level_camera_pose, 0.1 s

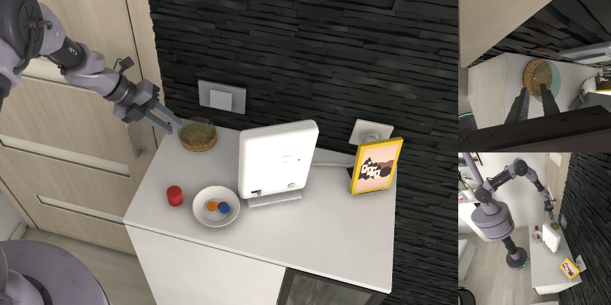R -140 791 707, 64 77 4, 77 -64 4, 24. Camera 1988, 0 79 62, 100 0 0
R465698427564577504577436504024

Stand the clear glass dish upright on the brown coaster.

R460689426564577503577436504060
